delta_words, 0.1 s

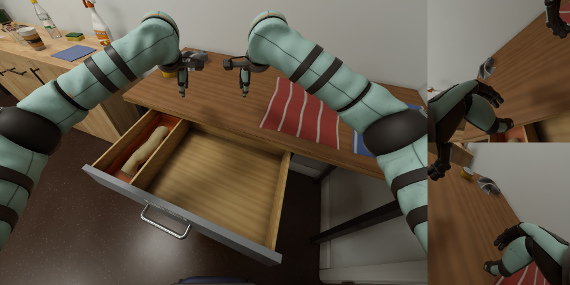R 95 301 465, 0 100 0, 1 0 100, 32, tips 13 17 105, 18 61 105, 4 61 105. L -95 301 465, 0 100 0, 0 0 -100, 32, tips 13 -17 105, 18 -61 105, 4 -62 105. Base. Head 0 36. Camera 531, 0 77 64, 100 0 0

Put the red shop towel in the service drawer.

R up 1 near 1 tipaway 0 close 1t500501499i500500500m500500500 L up 1 near 1 tipaway 0 close 1t500500499i500500500m500500500 B503491434
